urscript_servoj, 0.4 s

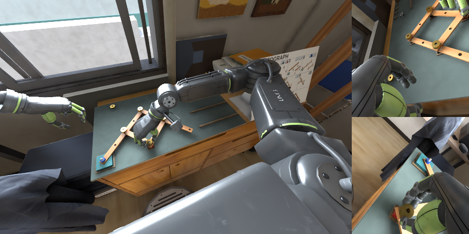R joints 90 37 -99 118 97 -47 -20, 347 -6 57, 0 0 -100, -10 99 0, 18, tips 13 29 124, 24 62 126, 6 63 125, -10 40 58, -21 40 53. L joints 91 62 -86 95 114 -66 -41, 488 244 133, 0 0 -100, -34 94 0, 36, tips 14 -22 124, 23 -73 126, 6 -72 125, -10 -40 66, -21 -39 60. Torso joints 361. Base. Head -21 51. Camera 94 -27 504, 58 -23 -78, -36 -93 0
servoj([1.5691, 0.6374, -1.7271, 2.0545, 1.6956, -0.8152, -0.3442]) # right
rq_move(206) # right
set_thumb([0.013, 0.029, 0.124]) # right
set_index([0.024, 0.062, 0.126]) # right
set_middle([0.006, 0.063, 0.125]) # right
set_ring([-0.010, 0.040, 0.058]) # right
set_little([-0.021, 0.040, 0.053]) # right
servoj([1.5887, 1.0776, -1.4983, 1.6511, 1.9966, -1.1444, -0.7195]) # left
rq_move(160) # left
set_thumb([0.014, -0.022, 0.124]) # left
set_index([0.023, -0.073, 0.126]) # left
set_middle([0.006, -0.072, 0.125]) # left
set_ring([-0.010, -0.040, 0.066]) # left
set_little([-0.021, -0.039, 0.060]) # left
set_torso([0.361])
set_base([0.000, 0.000, 0.0000])
set_head([-0.3724, 0.8902])

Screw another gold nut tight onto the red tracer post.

servoj([1.5938, 0.6518, -1.7716, 2.2533, 1.0927, -0.8628, 0.6361]) # right
rq_move(246) # right
set_thumb([0.016, 0.051, 0.117]) # right
set_index([0.022, 0.053, 0.123]) # right
set_middle([0.006, 0.054, 0.121]) # right
set_ring([-0.010, 0.041, 0.057]) # right
set_little([-0.021, 0.041, 0.051]) # right
set_thumb([0.015, -0.022, 0.124]) # left
set_head([-0.3704, 0.8906])
